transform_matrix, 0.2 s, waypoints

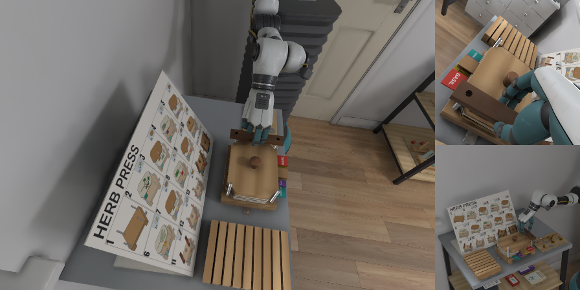R 636 -253 122, 1 2 -100, 98 -20 1, 22, tips 15 27 124, 24 64 126, 7 64 125, -10 43 56, -22 42 51. Base. Camera 1023 -430 608, -59 9 -80, 5 100 8
matrix: 0.200 0.980 0.015 0.636 0.980 -0.200 0.019 -0.253 0.021 0.011 -1.000 0.122; gripper: 0.022; thumb: 0.015 0.027 0.124; index: 0.024 0.064 0.126; middle: 0.007 0.064 0.125; ring: -0.010 0.043 0.056; little: -0.022 0.042 0.051
base: 0.000 0.000 0.000

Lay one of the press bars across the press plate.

matrix: 0.200 0.980 0.015 0.636 0.980 -0.200 0.019 -0.254 0.021 0.011 -1.000 0.117; gripper: 0.007; thumb: 0.017 0.051 0.116; index: 0.022 0.051 0.121; middle: 0.005 0.053 0.120
